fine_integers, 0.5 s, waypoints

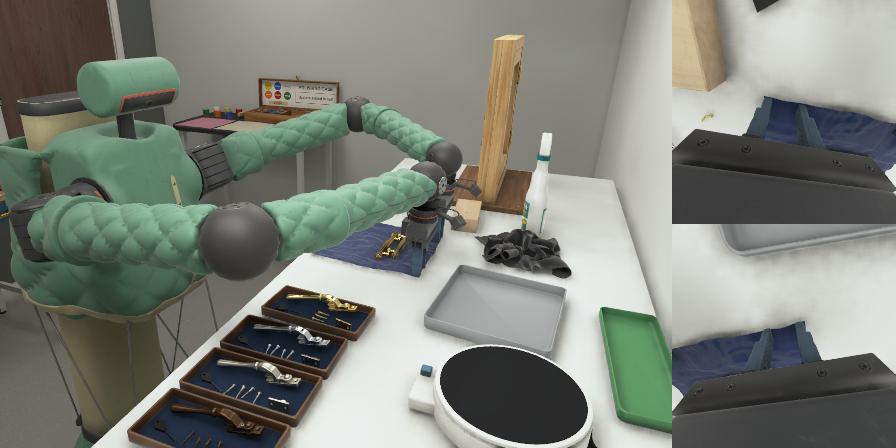R 747 188 14, -1 0 -100, 6 -100 0, 32. L 733 388 13, -1 0 -100, 5 -100 0, 34. Base. Camera 1042 -834 558, -41 82 -39, 89 45 0
74714,18761,1373,31377,920,-91,3222,73343,38770,1323,31386,760,-87,3413,0,0,0

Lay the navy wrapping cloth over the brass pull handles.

74711,18759,965,31375,918,-92,2922,73267,38727,1046,31394,763,-75,2911,0,0,0
